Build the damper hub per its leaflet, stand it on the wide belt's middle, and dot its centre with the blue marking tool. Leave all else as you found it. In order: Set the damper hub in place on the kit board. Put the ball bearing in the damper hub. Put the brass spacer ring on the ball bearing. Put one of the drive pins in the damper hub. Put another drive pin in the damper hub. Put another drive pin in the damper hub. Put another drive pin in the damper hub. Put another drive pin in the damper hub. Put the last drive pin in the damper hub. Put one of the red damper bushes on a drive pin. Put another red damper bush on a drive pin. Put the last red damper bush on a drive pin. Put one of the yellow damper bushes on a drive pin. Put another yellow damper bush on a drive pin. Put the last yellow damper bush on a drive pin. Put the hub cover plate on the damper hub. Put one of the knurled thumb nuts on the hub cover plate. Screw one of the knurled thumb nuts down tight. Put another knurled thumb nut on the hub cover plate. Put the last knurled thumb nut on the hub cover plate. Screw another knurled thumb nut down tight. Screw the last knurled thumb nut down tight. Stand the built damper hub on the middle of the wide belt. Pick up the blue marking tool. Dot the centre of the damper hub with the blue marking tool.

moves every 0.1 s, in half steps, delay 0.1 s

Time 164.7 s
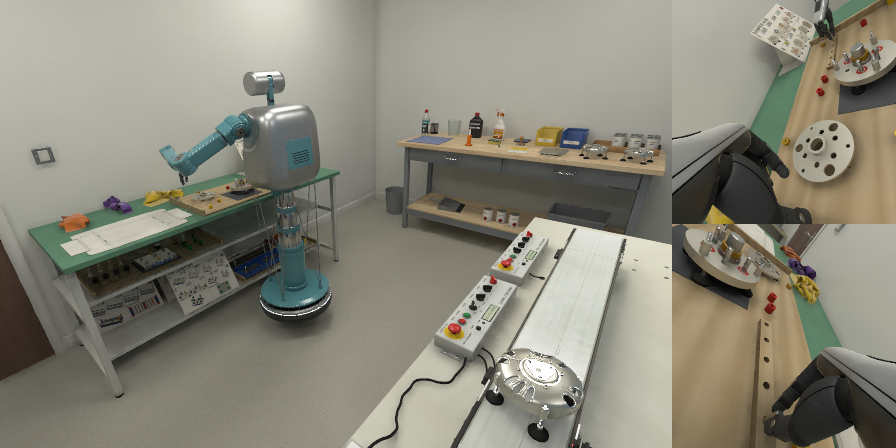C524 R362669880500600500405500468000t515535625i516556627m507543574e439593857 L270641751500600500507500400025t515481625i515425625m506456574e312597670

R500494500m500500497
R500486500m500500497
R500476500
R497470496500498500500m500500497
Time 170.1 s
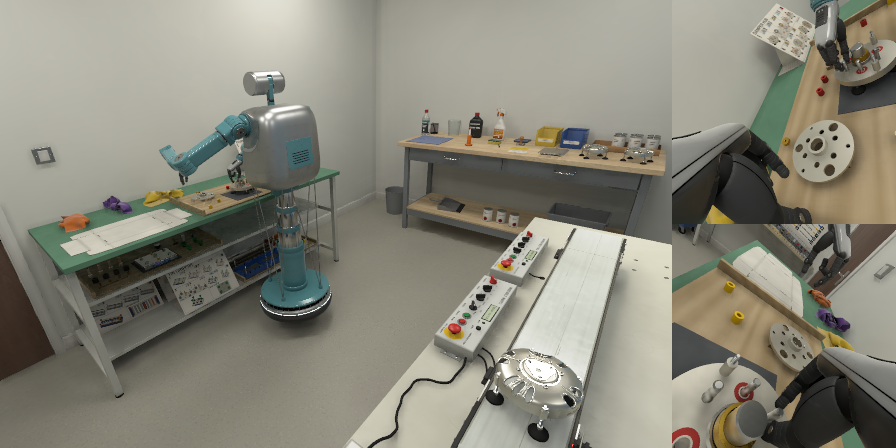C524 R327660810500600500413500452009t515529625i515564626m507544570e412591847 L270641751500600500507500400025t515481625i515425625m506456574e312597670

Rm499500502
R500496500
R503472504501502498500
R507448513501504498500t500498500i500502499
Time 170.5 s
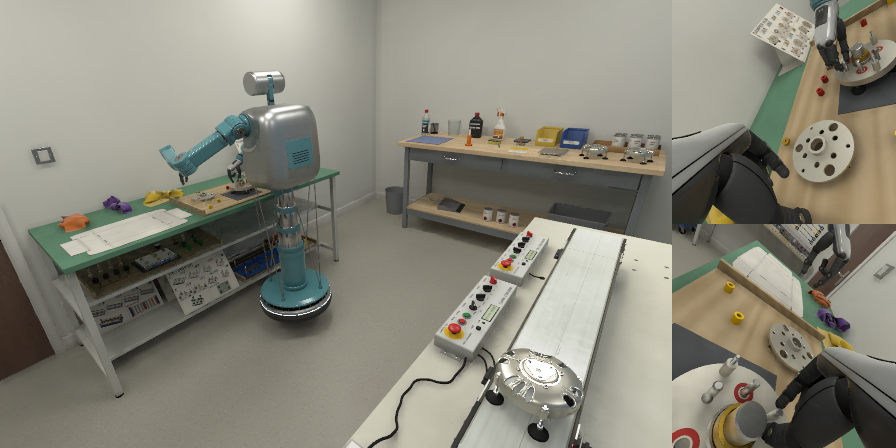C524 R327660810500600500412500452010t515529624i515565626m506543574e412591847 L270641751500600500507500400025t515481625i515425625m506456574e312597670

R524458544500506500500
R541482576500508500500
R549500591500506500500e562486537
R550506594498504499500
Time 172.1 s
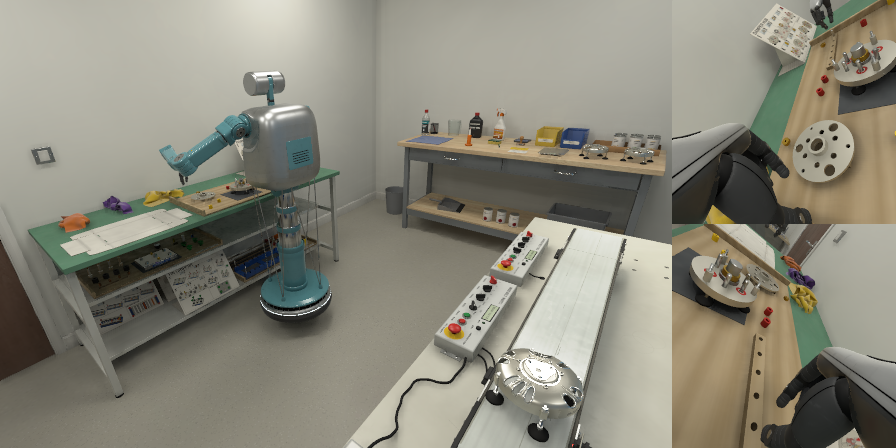C524 R366658882500600500406500466013t515527624i515566625m506544574e446586861 L270641751500600500507500400025t515481625i515425625m506456574e312597670

R519516537
hold
hold
R500500500
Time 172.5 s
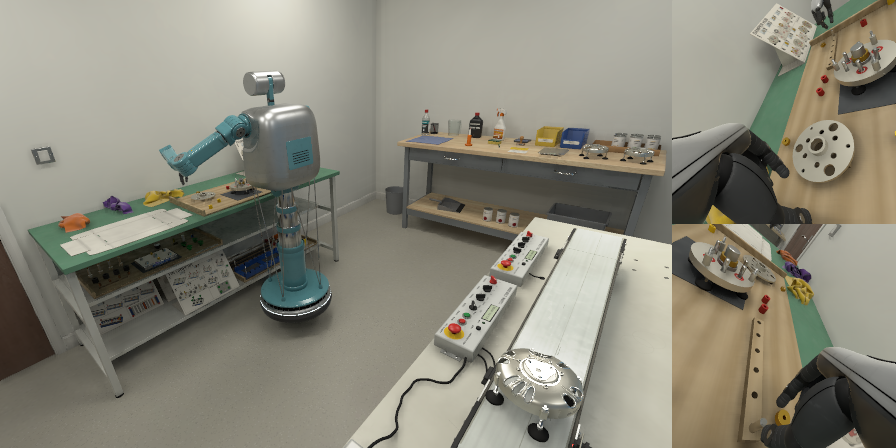C524 R369660888500600499405500468013t515527624i515566625m506544574e445588860 L270641751500600500507500400025t515481625i515425625m506456574e312597670

R500504500
R500520500
R500536500503500499500e485510494
R500542500
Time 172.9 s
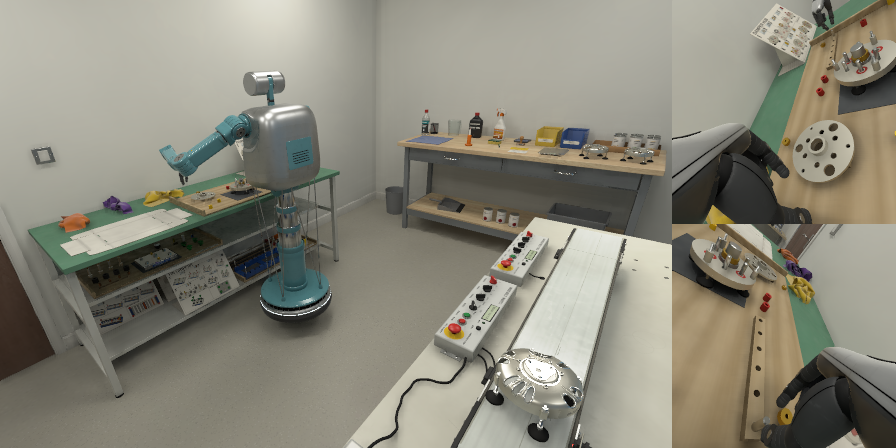C524 R369663888500600500405500468013t515527624i515566625m506544574e444589859 L270641751500600500507500400025t515481625i515425625m506456574e312597670

R500536500
R500522500
hold
hold
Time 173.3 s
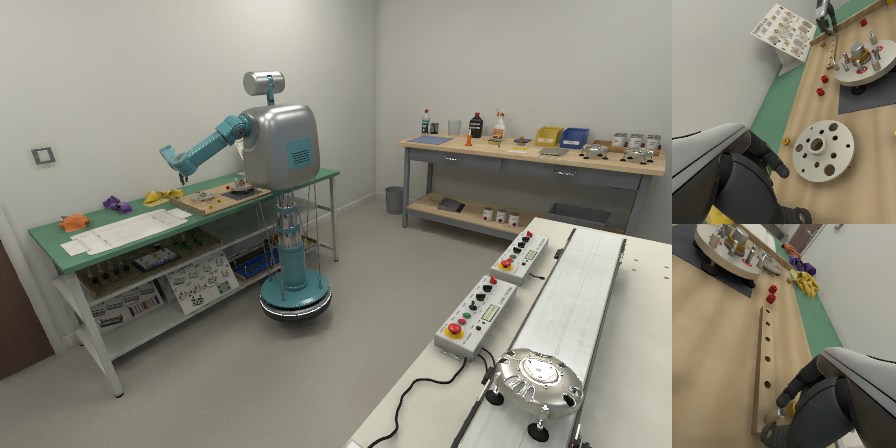C524 R369669888501600501405501468013t515527624i515566625m506544574e440592857 L270641751500600500507500400025t515481625i515425625m506456574e312597670

Rt500503500i500499500
Rt500505500i500497500
hold
Rt500504500i500497500
Rt500504500i500497500
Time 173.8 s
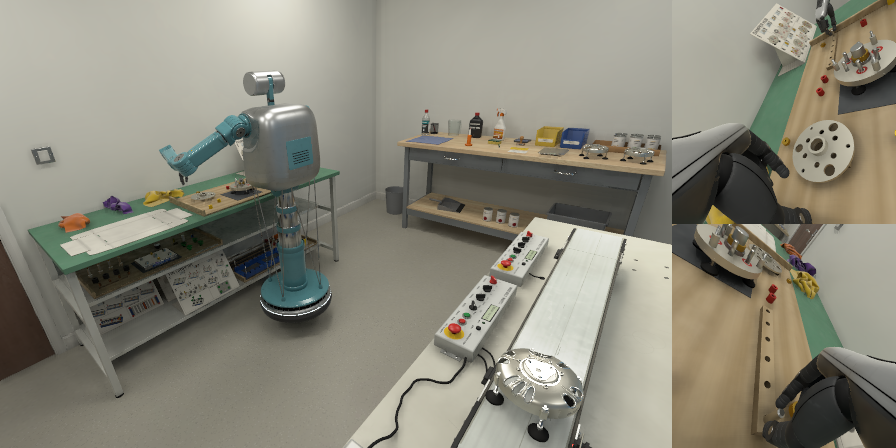C524 R370669888501600501405501468007t515532624i515564625m506543574e440592857 L270641751500600500507500400025t515481625i515425625m506456574e312597670

Rt500504500i500497500
Rt500504500i500497500
Rt500504500i500496500
Rt500504500
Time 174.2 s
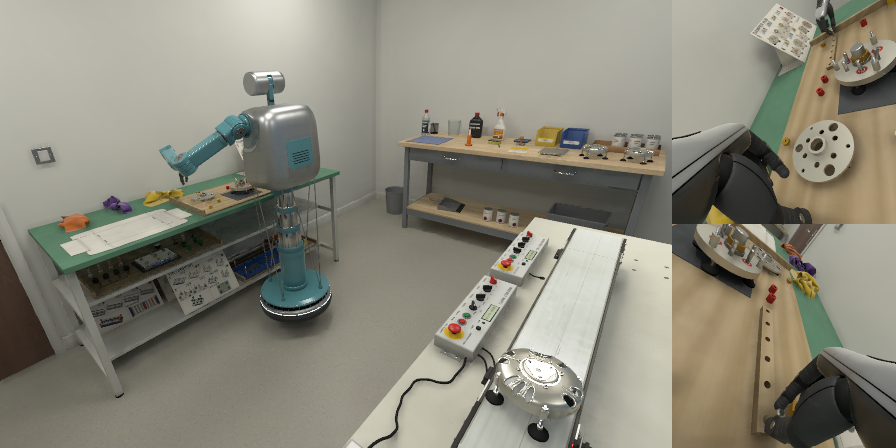C524 R369669888501600501405501468001t515536624i516560625m506543574e441592857 L270641751500600500507500400025t515481625i515425625m506456574e312597670

Rt500501500i500499500
Rt500503499i500497499m500500499
Rt501504498i501496498m500500497
Rt501506498i501495498
R500494500i501495499m500500497
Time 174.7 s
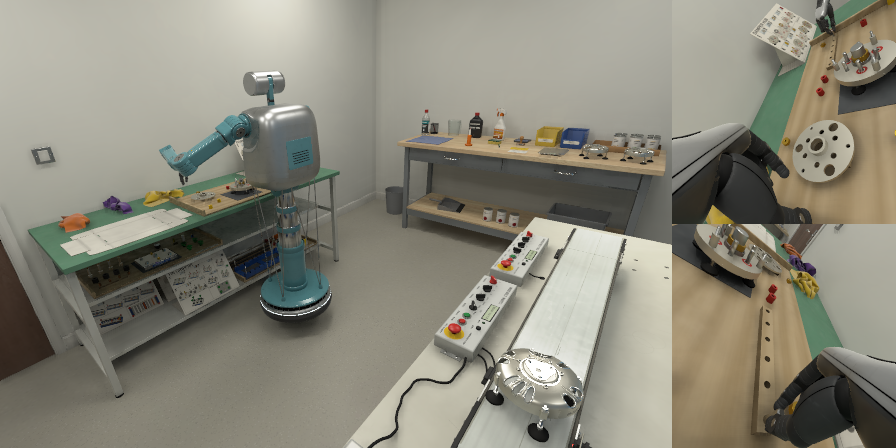C524 R370669888501600501405501468000t515537624i516559625m506544573e441592858 L270641751500600500507500400025t515481625i515425625m506456574e312597670

R500486500t500505499m500500497
R500476500m500500497
R500470496m500500497
R494464477500498500500
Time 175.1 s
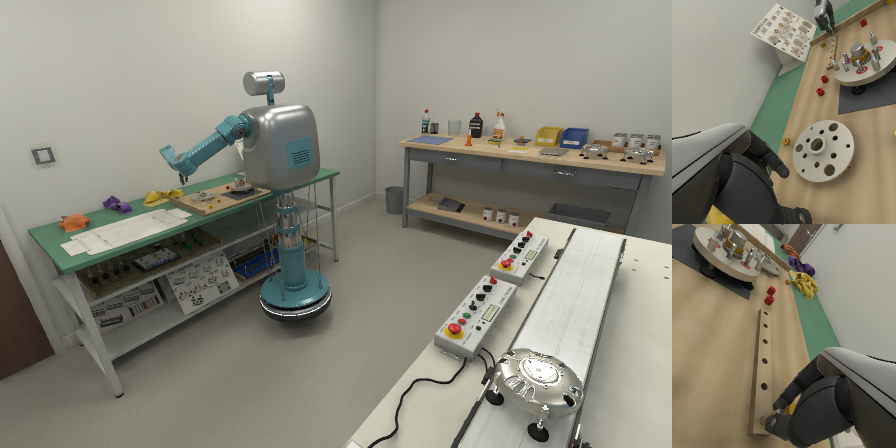C524 R369667888500600501405501468000t515538624i516559625m506544569e442591858 L270641751500600500507500400025t515481625i515425625m506456574e312597670

R487460452500494500500
R481462429498492499500
R476470413498494499500
R474474405499494502500e514478507
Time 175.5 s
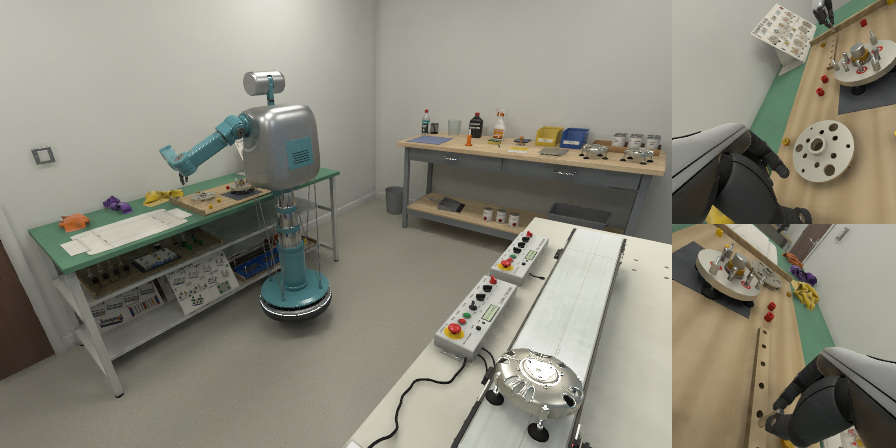C524 R367659879501600501406501465000t515538624i516559625m506544567e448586861 L270641751500600500507500400025t515481625i515425625m506456574e312597670

R473476402499494502500
R474476403498494499500
R474476403498494499500
R474476403
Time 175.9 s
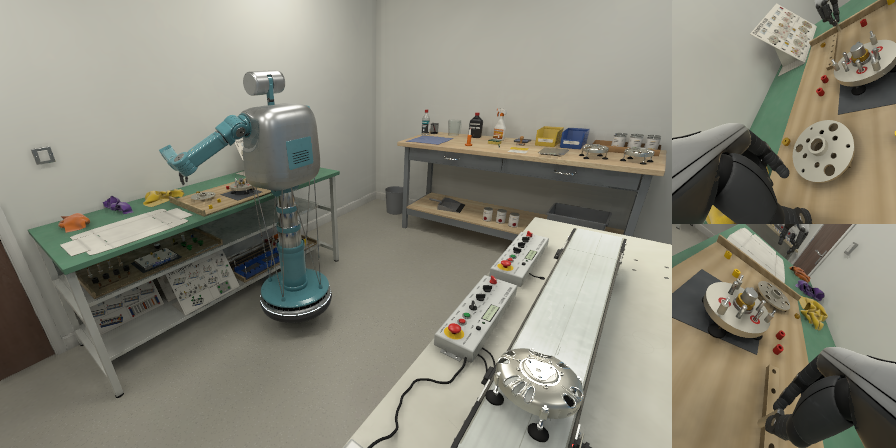C524 R361653858501600501408501461000t515538624i516559625m506544567e449583862 L270641751500600500507500400025t515481625i515425625m506456574e312596670

R474476403500496500500
R473476402500494500500
R473476402497494501500e461498497
R473480402497494501500e455500495
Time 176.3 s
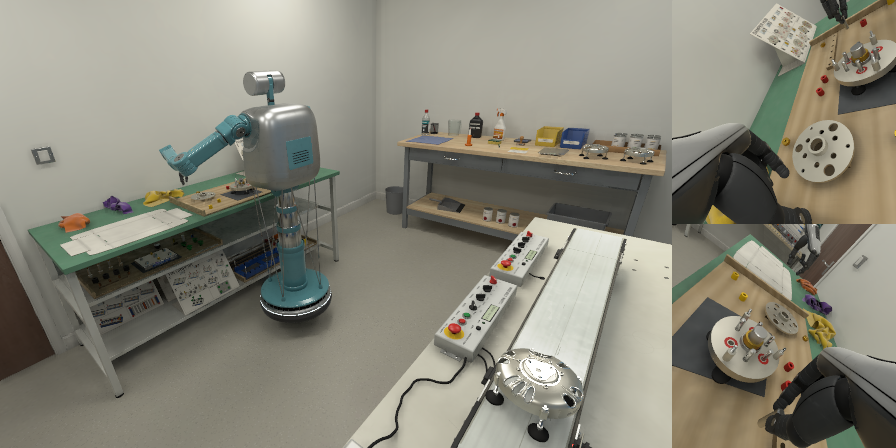C524 R356648838501600501410501457000t515538624i516559625m506544567e445582862 L270641751500600500507500400025t515481625i515425625m506456574e312596670

R474486403
R475508406500496500500
R477530411500494500500
R480548431
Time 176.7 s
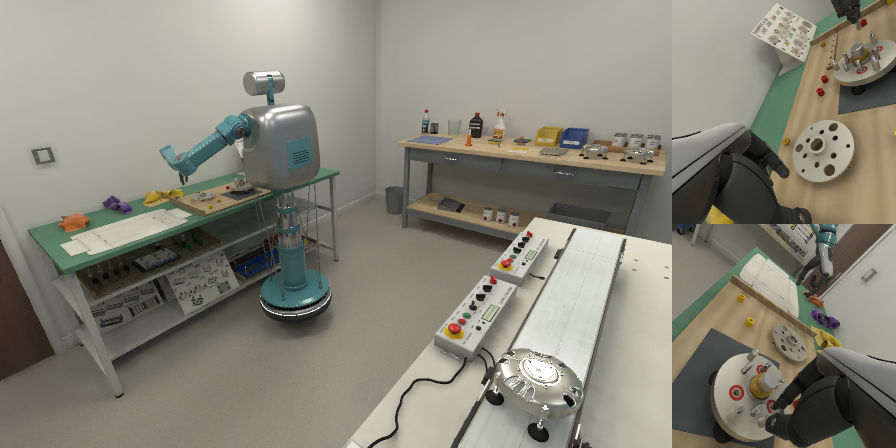C524 R350646817500600501411501454000t515538624i516559625m506544567e434584860 L270641751500600500507500400025t515481625i515425625m506456574e312596670

R487554452500498500500
R495536475
hold
hold
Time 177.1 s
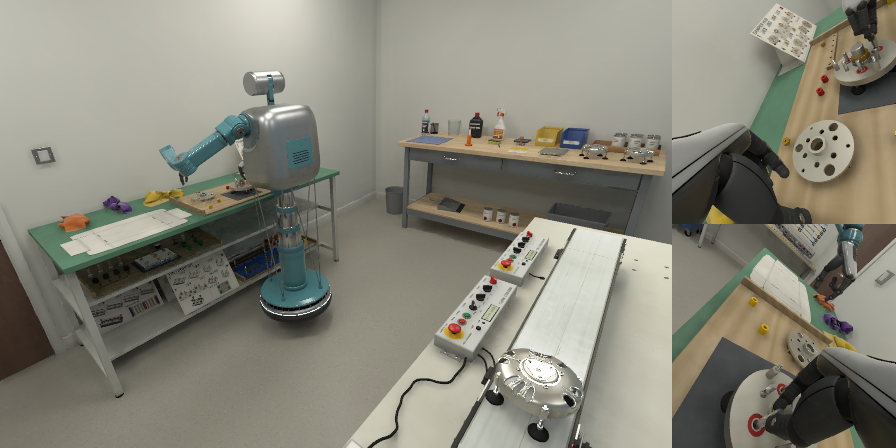C524 R347656806501600501412501452000t515538624i516559625m506544567e428591854 L270641751500600500507500400025t515481625i515425625m506456574e312597670

R500500500
Rt501505499m500500499
R499502502
R499502502499500502500
R499506502
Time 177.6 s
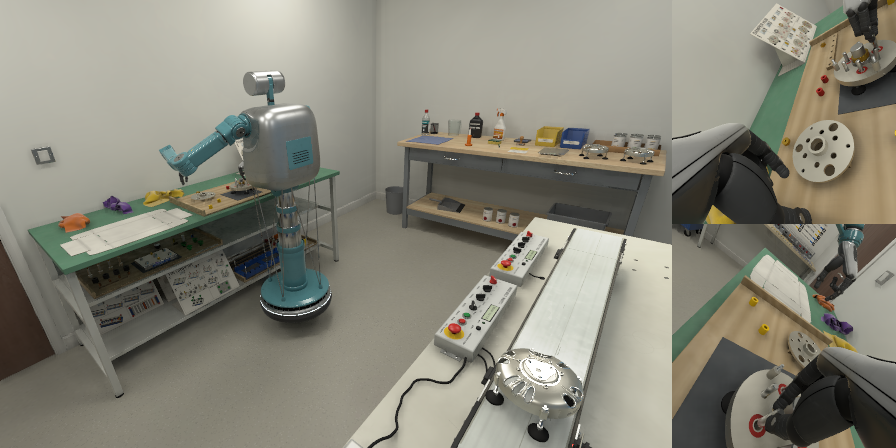C524 R347656806500600501412501452000t515538625i516559625m506544567e428592854 L270641751500600500507500400025t515481625i515425625m506456574e312597670

R500510500
R500512500
R500512500
R500514500
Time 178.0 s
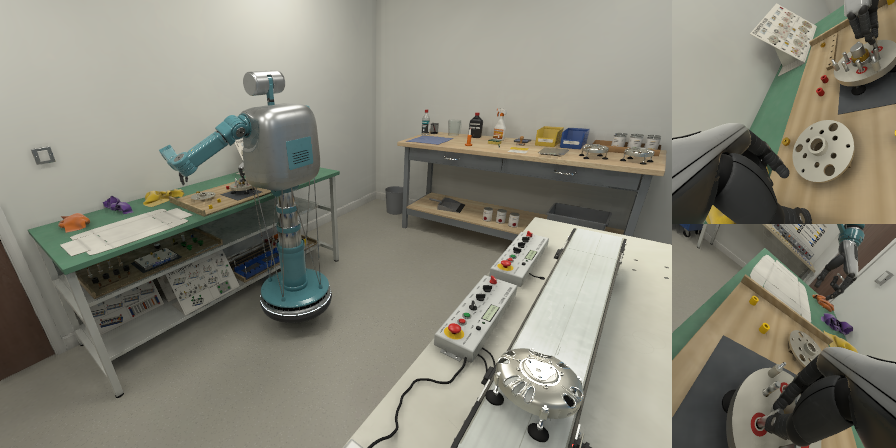C524 R347658806500600500412500452000t515538625i516559625m506544567e428593854 L270641751500600500507500400025t515481625i515425625m506456574e312597670

R500514500
R500508500
R500504500
hold
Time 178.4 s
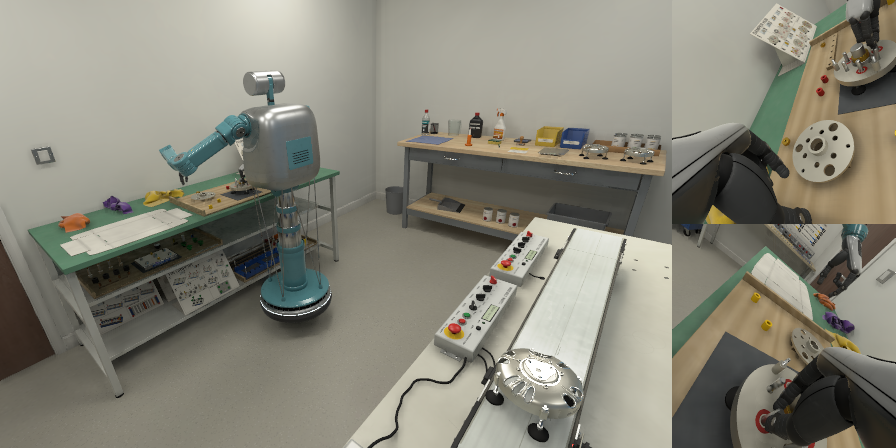C524 R347660806500600500412500452000t515538625i516559625m506544567e428594853 L270641751500600500507500400025t515481625i515425625m506456574e312597670

hold
Rt501504499i500497499 L515510531t500498500i500502500
Rt500501500i500499500 L531520562500498500500t500495499i500504499
Rt500499500i500501500 L540524582t500498500i500502500
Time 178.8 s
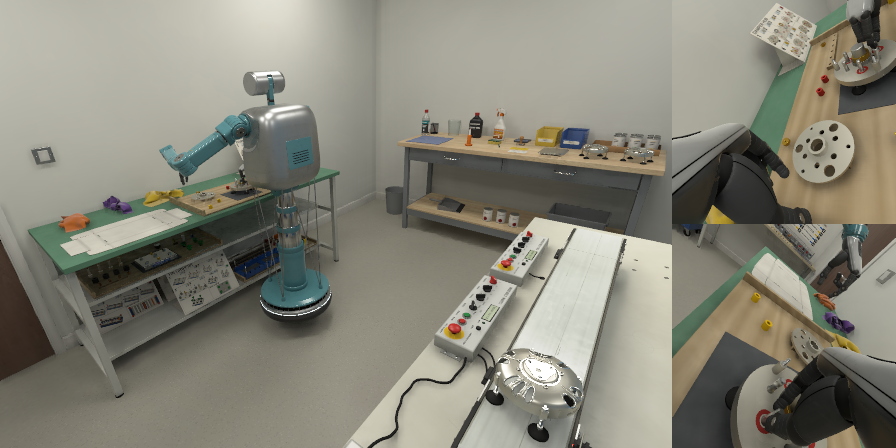C524 R347660806500600500412500452000t515538625i516559625m506544567e428594853 L271642753500600500507500400025t515481625i515426625m506456574e312597672

Rt500499500i500501500 L545526590500496500500t500496500i500502500
Rt500498500i500502500 L547528591t500496500i500504500m500500497
R500496500t500498500i500503500 L546528592502496501500t500501500i500499500m500500501
R501472503500502500500t500493500i499506500m500500501 L546528592i500498500
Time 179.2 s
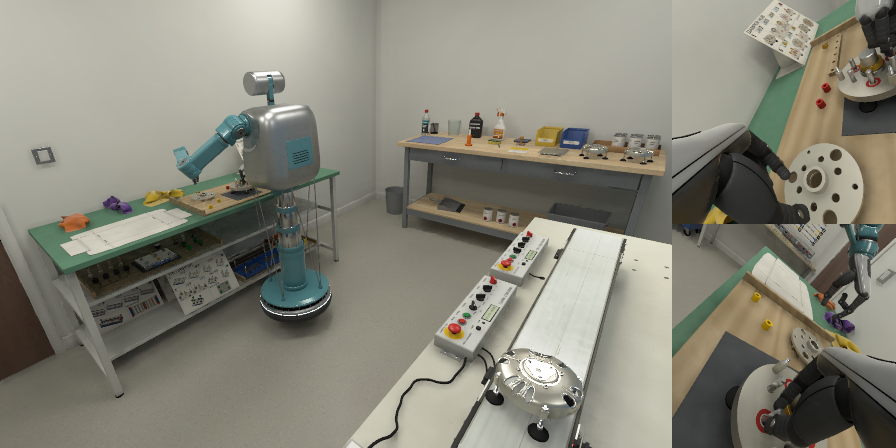C524 R347660806500600500412500452001t515536625i516560626m506544567e428594853 L281647771501600499509499400018t515476624i515429625m506456573e312605684

R506450510500504500500t500497500i499501500m500499503 L547528591500498500500
R526458536500506500500t500493500i499505500m500500505e533466527 L547528591500496500500
R547482565498506499500t500490500i500509500m500500505 L549528591
R558498583498506499500i500508500m500500504 L548526593501498503500
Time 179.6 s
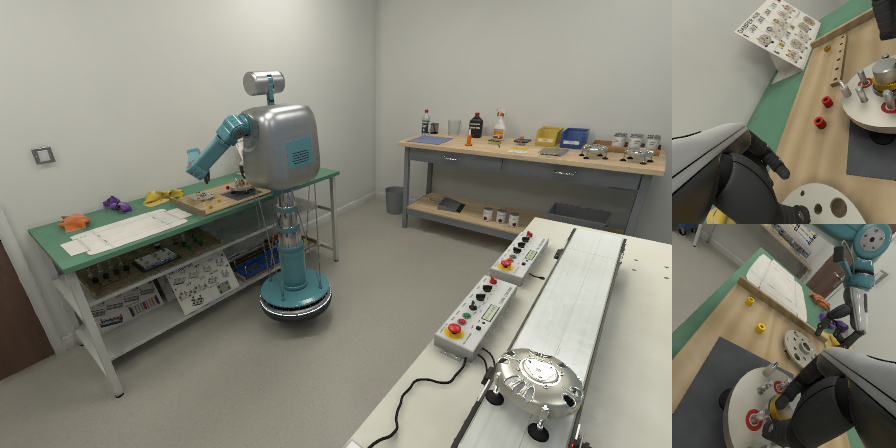C524 R349653809500600501411500455008t515531625i515564626m506543569e431590857 L291654791501600499511499401021t515478624i515427625m506456575e315611700

R559504585500506500500m500500502 L546526592501498503500
R559506585500506500500m500500502 L545528590502496501500
R558508583500506500500 L545528590
R558508583501506498500 L541526581500498500500
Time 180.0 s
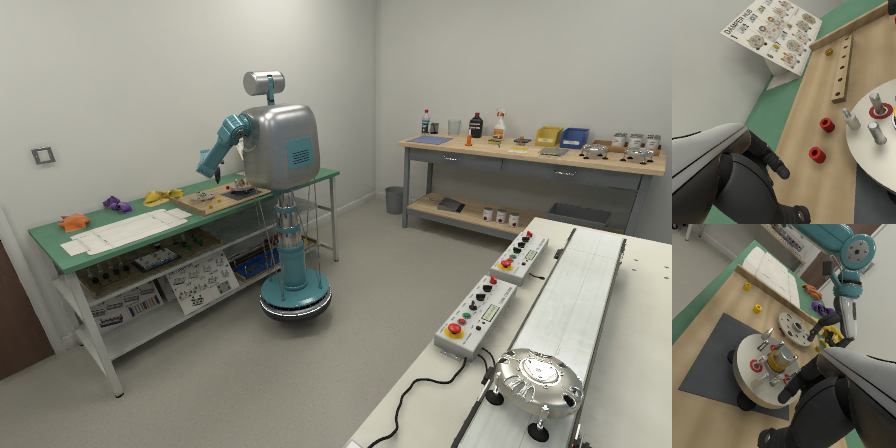C524 R362653827500600500409500459021t515522625i515572626m506543573e448584861 L301659811500600500513500401022t515478624i515427625m506456575e321613718

R559510585501506498500 L534520568
R559508585500506500500 L521512538502498501500
R558510583500506500500
R556516582500506500500
